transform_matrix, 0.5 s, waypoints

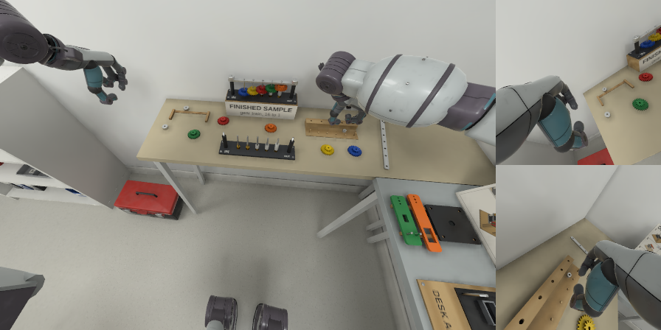R 768 -271 64, 0 -2 -100, 20 -98 2, 10, tips 24 36 133, 26 80 135, 9 54 93. L 639 490 205, 1 1 -100, -100 -5 -1, 18, tips 24 -31 133, 26 -85 136, 9 -54 93. Base. Camera 205 10 576, 53 8 -84, 15 -99 0
right matrix: 0.979 0.204 -0.002 0.768 0.204 -0.979 -0.025 -0.271 -0.007 0.024 -1.000 0.064; gripper: 0.010; thumb: 0.024 0.036 0.133; index: 0.026 0.080 0.135; middle: 0.009 0.054 0.093
left matrix: 0.054 -0.999 0.007 0.639 -0.999 -0.054 0.009 0.490 -0.009 -0.008 -1.000 0.205; gripper: 0.018; thumb: 0.024 -0.031 0.133; index: 0.026 -0.085 0.136; middle: 0.009 -0.054 0.093
base: 0.000 0.000 0.000

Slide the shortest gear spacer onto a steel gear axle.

right matrix: 0.998 0.062 -0.003 0.787 0.062 -0.998 -0.032 -0.304 -0.005 0.031 -0.999 0.018; thumb: 0.024 0.037 0.133; middle: 0.009 0.055 0.093
left matrix: 0.054 -0.999 0.007 0.639 -0.999 -0.054 0.008 0.490 -0.008 -0.008 -1.000 0.206; thumb: 0.024 -0.032 0.132; middle: 0.008 -0.054 0.093
